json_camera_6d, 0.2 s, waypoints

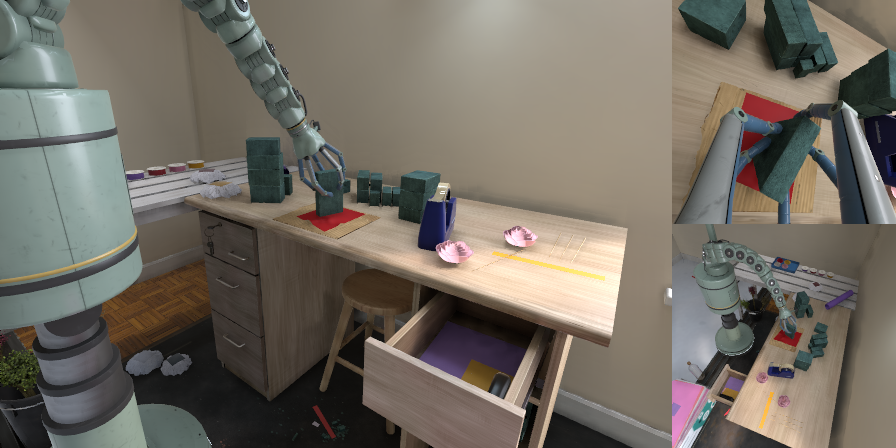R -8 -109 1098, 45 71 54, 28 47 -84, 31, tips 0 -14 188, 31 -10 188, 11 16 188, -18 25 189, -25 -8 188. Camera 523, 0 -94 -34
{"arm": {"position": [-0.008, -0.109, 1.098], "rotation": [0.849, -0.528, -0.014, 0.278, 0.469, -0.839], "gripper": 0.031, "thumb": [0.000, -0.014, 0.188], "index": [0.031, -0.010, 0.188], "middle": [0.011, 0.016, 0.188], "ring": [-0.018, 0.025, 0.189], "little": [-0.025, -0.008, 0.188]}}

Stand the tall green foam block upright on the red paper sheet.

{"arm": {"position": [-0.008, -0.104, 1.100], "rotation": [0.849, -0.528, -0.013, 0.278, 0.468, -0.839], "gripper": 0.015, "thumb": [0.001, -0.006, 0.184], "index": [0.004, -0.007, 0.179], "middle": [0.010, -0.001, 0.183], "ring": [-0.009, 0.023, 0.187], "little": [-0.017, -0.016, 0.187]}}
